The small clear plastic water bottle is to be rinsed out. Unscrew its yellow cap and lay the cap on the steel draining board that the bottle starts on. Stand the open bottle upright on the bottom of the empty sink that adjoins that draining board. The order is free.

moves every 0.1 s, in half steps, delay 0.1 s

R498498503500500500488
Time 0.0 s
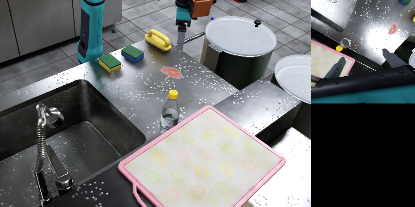C543 R531665511500600500508500600110

R497500498500508500500
R495506488500520500489
R494516471498540499500
R491528456498560499488
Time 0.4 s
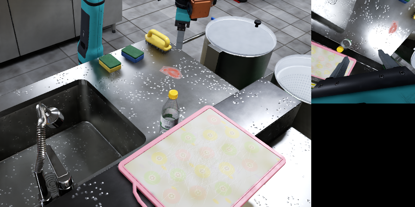C543 R531666509500600500515500599087

R489542436500576500500
R486552420500586500489
R486560409500588500500
R484562405498588499500
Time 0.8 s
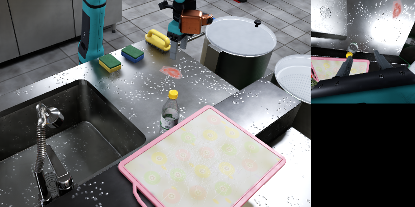C543 R530674498500600500555500583064

R485558410500588500500
R486550420500588500500
R488540437499578502500
R491528456497560501500
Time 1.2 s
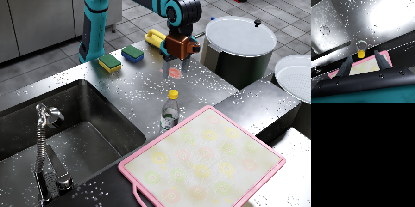C543 R527684483500600501589499545064

R492516474497538501500
R495506488
hold
R499496502500502500500
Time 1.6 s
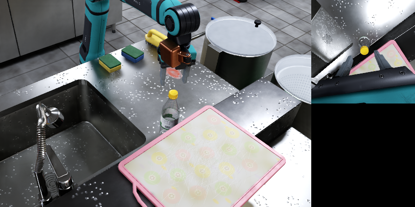C543 R527687478500600500597500524064

hold
hold
R501512503500500500460
R502528501500500500460
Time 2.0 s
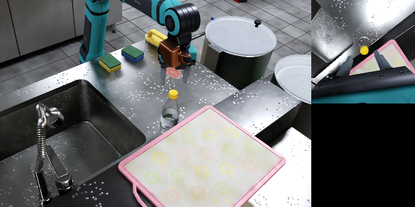C543 R527687478500600500597500524064

R504544500500500500460
R504548500500500500480
R502542501
R499532502
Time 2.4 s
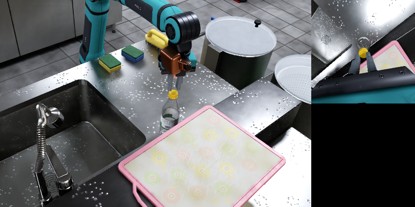C543 R528694478500600500597500524019

R498518503
R498508503
hold
hold
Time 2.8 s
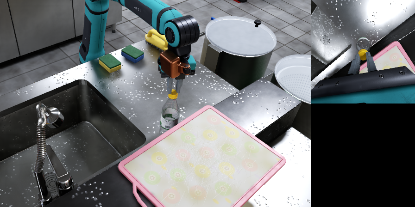C543 R528696478500600500597500524019

R498522499
R499534497
R502542497
R503548495500498500500
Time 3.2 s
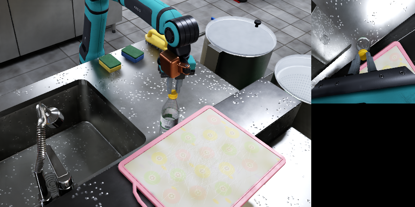C543 R528697478500600500597500524019

R503548495502490501500
R502548497502480501500
R502548497502462501500
R502548497502444501500
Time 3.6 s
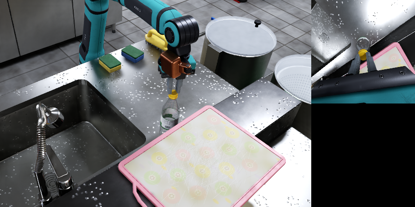C543 R528697478501600499596500529019

R500548496502426501500
R500546496502414501500
R499536497502420501500
R501526498502430501500
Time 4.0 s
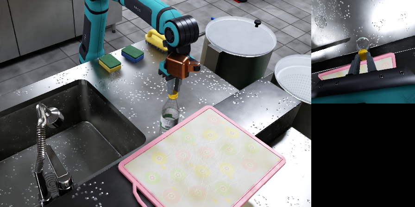C543 R528697478501600499576500565019

R500514500502442501500
R499504502502450501500
R496498502500464500500
R496492502
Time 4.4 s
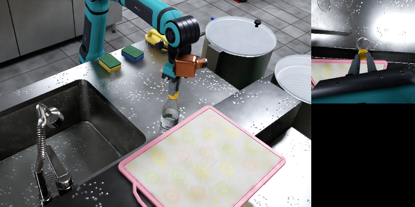C543 R528696478500600500551500586019

R495492504
R497492505500498500532
hold
hold
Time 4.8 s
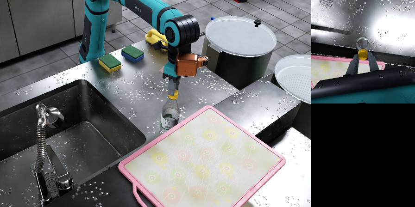C543 R528696478500600500546500589038

hold
R497498501
R497508501
R499518502
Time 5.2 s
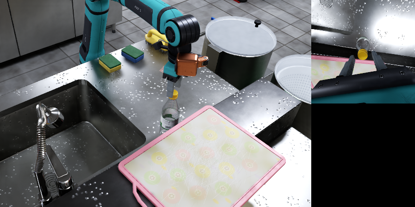C543 R528696478500600500546500589051

R498520503
hold
hold
hold
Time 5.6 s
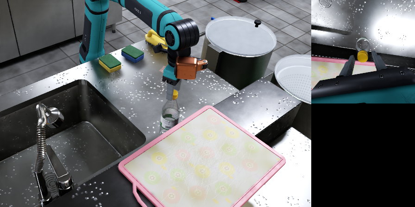C543 R528699478500600500546500589051

R499498502500500500460
R499498502500500500460
R499498502500500500464
hold
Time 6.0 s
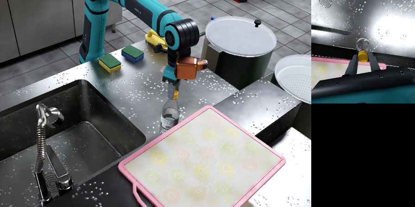C543 R528699478500600500546500589031

hold
hold
hold
hold
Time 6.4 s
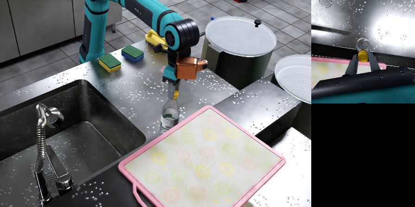C543 R528699478500600500546500589031

R495496504
hold
hold
hold
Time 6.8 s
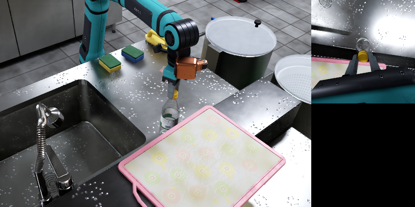C543 R527699478500600500546500589031

hold
R498482503
R494468503498502499500
R479448508498508499500
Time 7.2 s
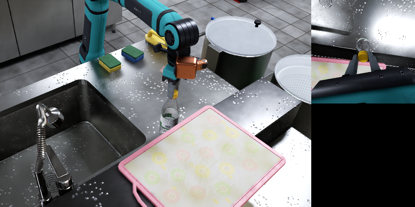C543 R527698478500600500546500589031

R455438513500516500500
R421444521500530500500
R392458527500542500500
R370476533500560500500
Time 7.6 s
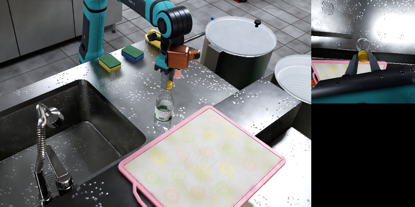C543 R519689480500600500556500583031

R361488535500574500500
R359494536500584500500
R357496535499590502500
R357498535501594503500
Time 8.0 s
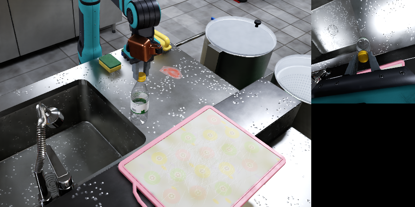C543 R496687485501600500585499553031

R357498535501594503500
R359498536502596501500
R359498536499594502500
R359504536499596502500
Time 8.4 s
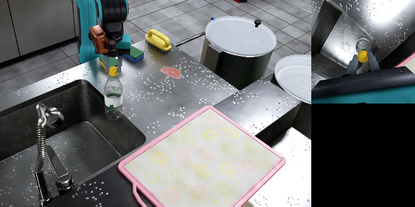C543 R473687491501600500600499500031

R360518534501594503500
R371542531501596503500
R384568527501596503500
R408596523501596503500
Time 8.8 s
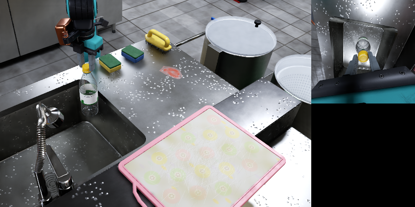C543 R451692496501600500585499447031

R430616517501594503500
R454632510500594500500
R473638507500594500500
R487640506500594500500
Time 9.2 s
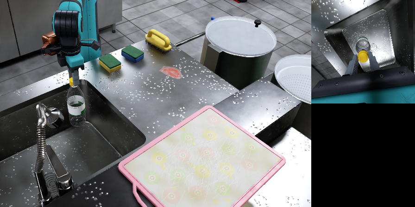C543 R439712499501600500545500410031

R495640504500594500500
R498640503500594500500
R498640503500590500500
R498636503500580500500
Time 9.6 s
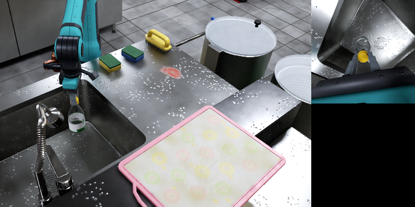C543 R439736499500600500491500400031

R499630502500568500500
R499612502500552500500
R499592502500538500500
R498564503500522500500
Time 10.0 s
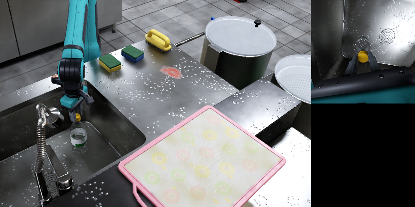C543 R439757499500600500454500411031

R499546502
R498532503
R499524502
R499516502
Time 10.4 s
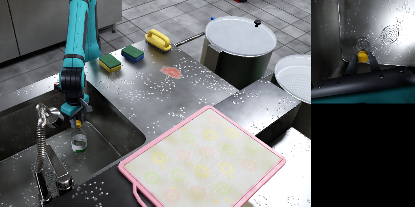C543 R439766499500600500448500414031

hold
hold
hold
R499512502500478500500
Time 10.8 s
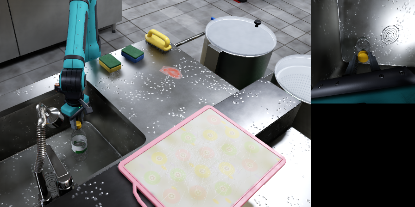C543 R439767499500600500448500414031

R499516502500452500500
R499516502500414500500
R499516502500386500500
R499516502500366500500
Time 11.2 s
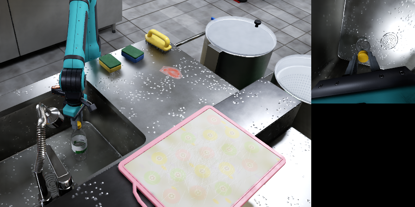C543 R439766499500600500476500403031

R499516502500358500500
R499516502498356499500
R497516501498356499500
R497516501497356501500
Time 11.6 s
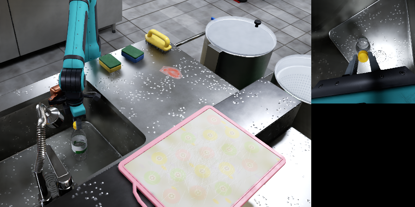C543 R439766499500600501554500416031

R500516500497356501500
R500516500497356501500
R500516500500356500500
R499516502500356500500
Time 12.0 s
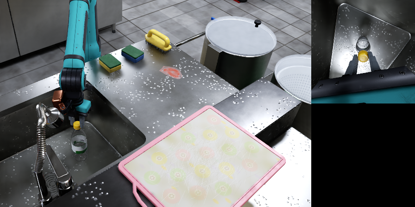C543 R439766499500600500598500482031

R499516502500356500500
R499516502498356499500
R499516502498356499500
R499516502500356500500
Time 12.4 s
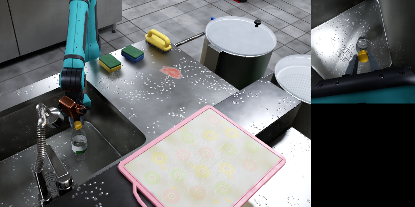C543 R439766499500600500580500561031

R500516500500356500500
R500516500500356500500
R500516500498356499500
R499516502498356499500
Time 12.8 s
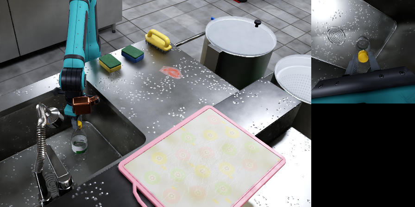C543 R439766499500600500509500600031

R499516502498356499500
R500516500498360499500
R500512500500380500500
R500506500500406500500
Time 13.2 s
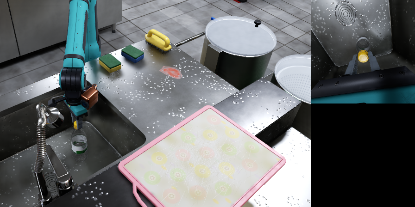C543 R439766499500600500434500575031

R499496502500442500500
R499486502
R499474502
R498460503
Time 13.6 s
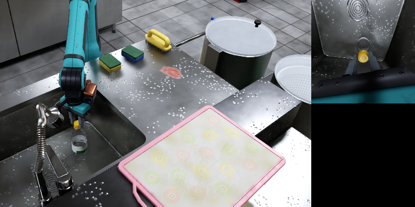C543 R439765499500600500413500549031

R498456503
R499458502
R499472502
hold
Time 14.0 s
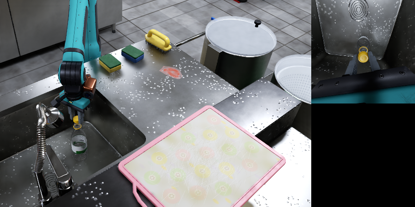C543 R439759499500600500413500549031

hold
hold
R499480502
R499460502
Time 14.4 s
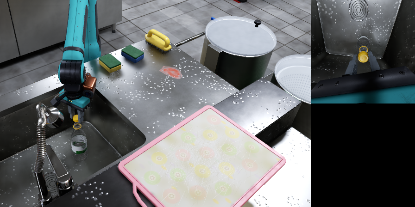C543 R439758499500600500413500549031

R503426506
R515404514
R548400537
R580416561
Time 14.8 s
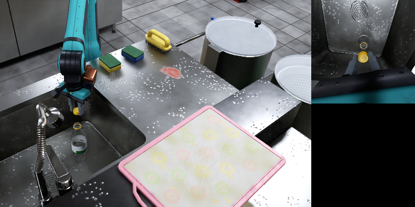C543 R440746500500600500413500549031

R609448580
R623474591
R628492594
R629498596
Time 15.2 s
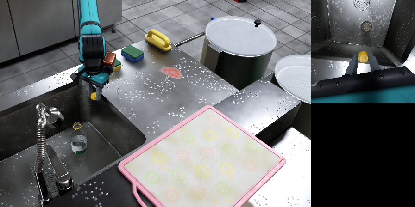C543 R458737513499600499413499549031

R631498597
R629502596
R627516593
R616534584
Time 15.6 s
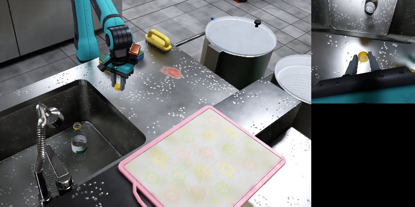C543 R480737528499600499413499549031

R586552562
R553562540
R523558520
R508544507
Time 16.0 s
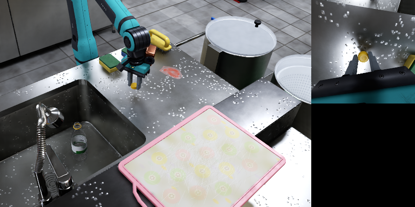C543 R494746538499600499413500549031

R501524503
hold
hold
hold
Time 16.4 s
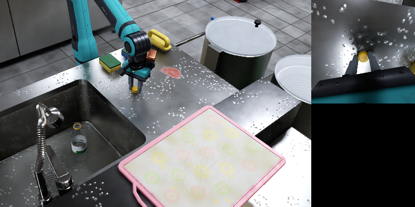C543 R495750539500600500413500549031

hold
hold
R500500500
R499500497
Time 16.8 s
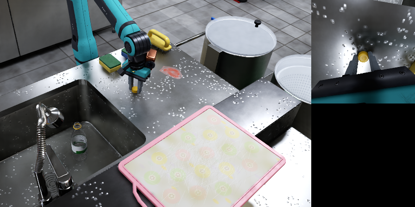C543 R495750539500600500413500549031

hold
hold
hold
R499500502500500500520
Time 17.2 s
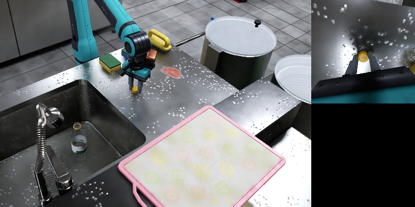C543 R495750538500600500413500549031

hold
hold
hold
R497494501
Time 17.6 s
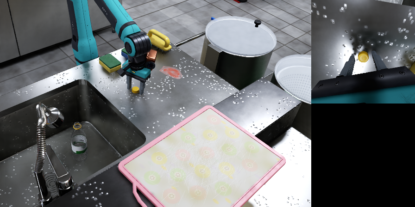C543 R495750539500600500413500549051

R497482501
R497464501
R499434502
R500408500
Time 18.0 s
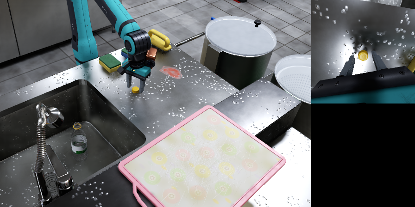C543 R495747539500600500413500549051

R499390502
R497386501
R497404501
R497428501
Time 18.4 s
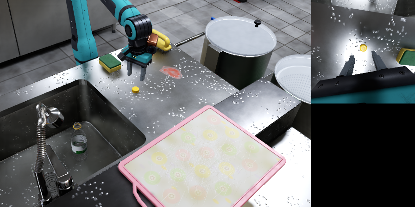C543 R495729539500600500413500549051

R497460501
hold
hold
hold
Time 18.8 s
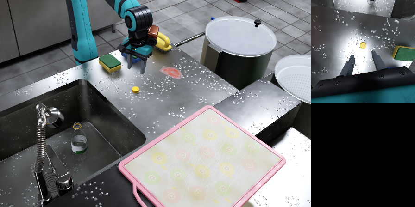C543 R495723539500600500413500549051

hold
R499498502
hold
hold
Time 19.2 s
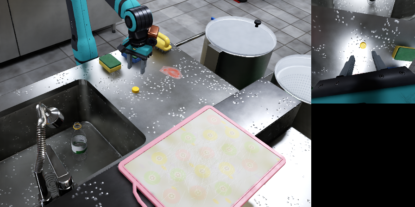C543 R495723539500600500413500549051

hold
hold
hold
hold
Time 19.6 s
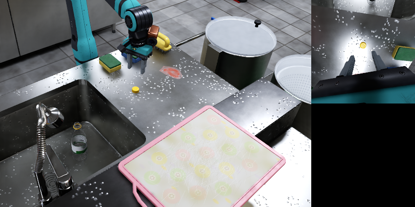C543 R495723539500600500413500549051

hold
hold
hold
hold
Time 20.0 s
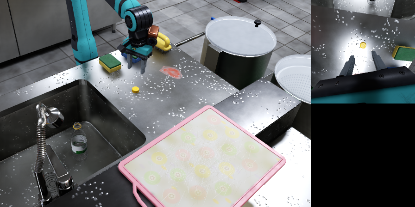C543 R495723539500600500413500549051

done
